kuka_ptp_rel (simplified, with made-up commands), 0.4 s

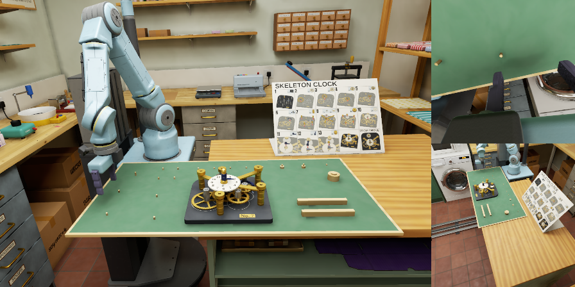R joints 125 22 28 131 -29 35 -85, -11 -356 64, 1 0 -100, -9 -100 0, 72. Torso joints 524. Base. Camera 364 -1121 482, -6 92 -38, 100 4 -5

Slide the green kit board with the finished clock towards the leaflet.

PTP_REL {A1 8.25, A2 3.42, A3 -1.77, A4 -0.94, A5 -2.15, A6 -2.29, A7 -11.12}
